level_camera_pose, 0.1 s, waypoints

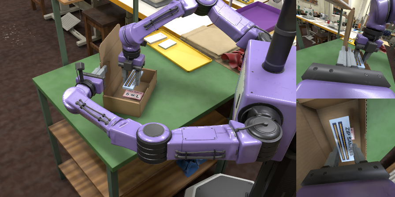R -47 779 1027, -1 100 0, 95 1 -31, 43. L -155 696 983, 32 5 95, 95 -3 -32, 5. Base. Camera 884, 2 65 76, 100 -3 0
R488695507499600500595501469043 L461674496532505595595497468005 B500500500

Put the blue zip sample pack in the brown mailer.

R488701507500600500595500469035 L461675496532506595595497468000
